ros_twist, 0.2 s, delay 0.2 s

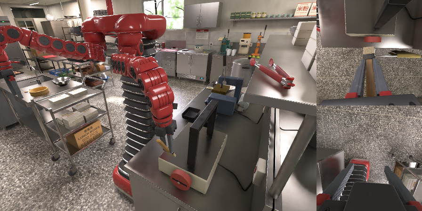R 655 -168 438, 0 0 -100, 0 -100 0, 80. L 459 637 309, -13 5 -99, -11 99 7, 17. Camera 856 872 747, -73 -50 -47, -56 83 -3

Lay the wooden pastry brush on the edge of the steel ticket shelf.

right_twist: {linear: {x: 0.000, y: -0.001, z: 0.000}, angular: {x: 0.00, y: 0.00, z: 0.00}}
right_gripper: {position: 0.080}
left_twist: {linear: {x: -0.065, y: 0.127, z: 0.159}, angular: {x: 0.34, y: 0.12, z: -0.63}}
left_gripper: {position: 0.001}
